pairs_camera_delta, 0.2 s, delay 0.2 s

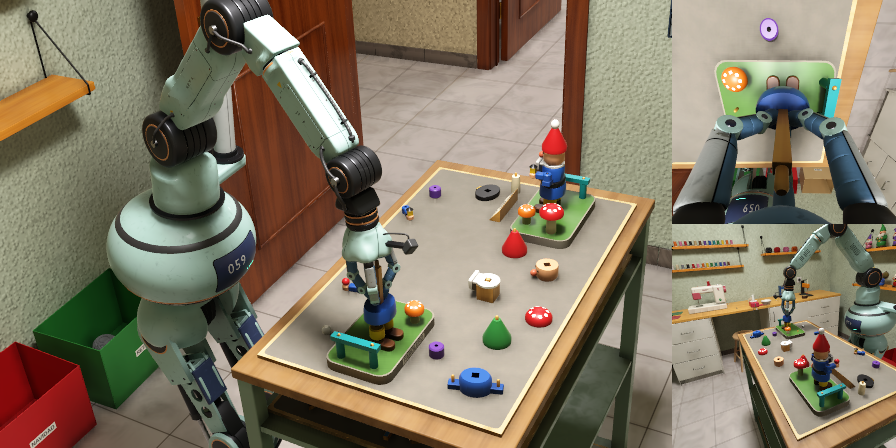R 73 130 1698, 17 88 45, -86 35 -37, 5, tips 0 -14 146, 9 6 145, -6 3 144. Base. Camera 1126, -9 -85 -52

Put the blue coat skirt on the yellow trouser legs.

position x=+0 y=+9 z=+6 grip=-5 thumb thumb_x=+1 thumb_y=+16 thumb_z=-9 index index_x=-12 index_y=-18 index_z=-12 middle middle_x=+2 middle_y=-1 middle_z=-1 | base forward=+0 left=+0 turn_left=+0.0
